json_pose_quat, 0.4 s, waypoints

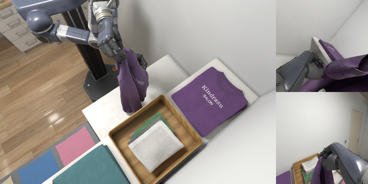R 596 -10 760, 74 20 -64, 52 -77 37, 0, tips 14 55 118, 23 58 126, 3 60 126, -13 51 122, -28 52 109. L 550 111 441, 94 -21 -26, -22 -97 -1, 0, tips 17 -47 121, 21 -59 126, 4 -55 124, -12 -52 122, -28 -54 110. Base. Camera 920 -181 1286, -30 22 -93, 59 81 0
{"right": {"position": [0.596, -0.010, 0.760], "rotation": [0.050, 0.841, 0.337, 0.420], "gripper": 0.000, "thumb": [0.014, 0.055, 0.118], "index": [0.023, 0.058, 0.126], "middle": [0.003, 0.060, 0.126], "ring": [-0.013, 0.051, 0.122], "little": [-0.028, 0.052, 0.109]}, "left": {"position": [0.550, 0.111, 0.441], "rotation": [0.064, 0.787, -0.092, 0.606], "gripper": 0.000, "thumb": [0.017, -0.047, 0.121], "index": [0.021, -0.059, 0.126], "middle": [0.004, -0.055, 0.124], "ring": [-0.012, -0.052, 0.122], "little": [-0.028, -0.054, 0.110]}, "base": [0.000, 0.000, 0.000]}

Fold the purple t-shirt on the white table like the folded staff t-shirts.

{"right": {"position": [0.592, -0.027, 0.752], "rotation": [0.033, 0.825, 0.391, 0.407], "thumb": [0.020, 0.075, 0.104], "index": [0.019, 0.033, 0.115], "middle": [0.005, 0.047, 0.120], "ring": [-0.013, 0.050, 0.122]}, "left": {"position": [0.548, 0.135, 0.464], "rotation": [0.105, 0.792, -0.198, 0.567], "thumb": [0.018, -0.062, 0.114], "index": [0.020, -0.043, 0.119], "middle": [0.004, -0.051, 0.122], "ring": [-0.012, -0.053, 0.122]}}
